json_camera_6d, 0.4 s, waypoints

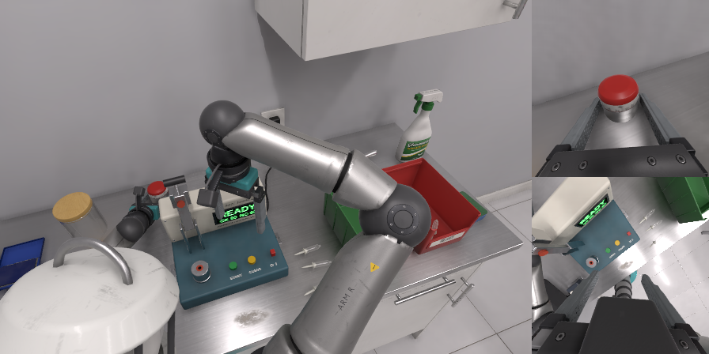R -51 84 622, 5 70 71, 91 27 -33, 80. L -352 61 1045, 3 -35 94, 100 -1 -4, 71. Camera 791, -4 -70 -71
{"right": {"position": [-0.051, 0.084, 0.622], "rotation": [0.421, -0.657, 0.625, 0.906, 0.268, -0.329], "gripper": 0.080}, "left": {"position": [-0.352, 0.061, 1.045], "rotation": [-0.028, -0.935, -0.352, 0.999, -0.015, -0.039], "gripper": 0.071}}

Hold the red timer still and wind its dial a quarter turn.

{"right": {"position": [-0.051, 0.084, 0.622], "rotation": [0.420, -0.658, 0.625, 0.906, 0.267, -0.328], "gripper": 0.080}, "left": {"position": [-0.352, 0.063, 1.041], "rotation": [-0.026, -0.936, -0.352, 0.999, -0.013, -0.040], "gripper": 0.077}}
